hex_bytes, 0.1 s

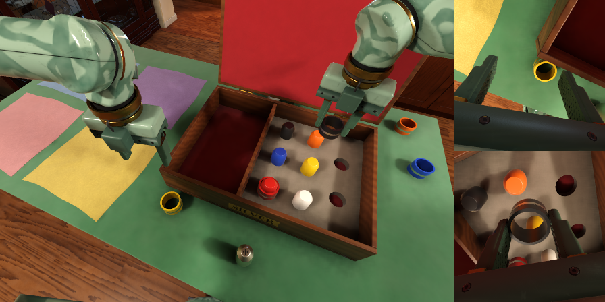R 228 343 314, 1 100 0, 86 0 -51, 44. L -159 348 237, -1 100 1, 99 1 -16, 73. Base. Head 6 54. Camera 479, 0 81 58, 100 0 0

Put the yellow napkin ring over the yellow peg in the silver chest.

82673C833800806863A427A7866835802801892562800800800800800
